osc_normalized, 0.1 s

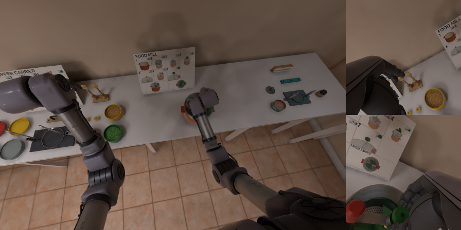R 550 -327 197, 0 1 -100, 84 -55 -1, 26, tips 15 25 125, 22 66 125, 5 66 126, -12 41 59, -27 39 54. L 602 236 462, 0 0 -100, -100 0 0, 96, tips 15 12 123, 26 -105 124, 5 -106 125, -16 -106 122, -40 -102 103. Base. Camera 215 -21 930, 38 -14 -92, -35 -94 0

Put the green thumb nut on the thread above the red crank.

[0.002, -0.003, -0.001, 0.000, -0.001, -0.294, 0.77, 0.001, 0.006, -0.006, 0.000, 0.000, 0.000, 0.000, 0.000, 0.000, 0.000, 0.000, 0.000, 0.000, 0.000, 0.000, 0.000, 0.000, 0.000, 0.000, 0.000, 0.000, -1.00, 0.000, 0.000, 0.000, 0.000, 0.000, 0.000, 0.000, 0.000, 0.000, 0.000, 0.000, 0.000, 0.000, 0.000, 0.000, 0.000, 0.000, 0.000]
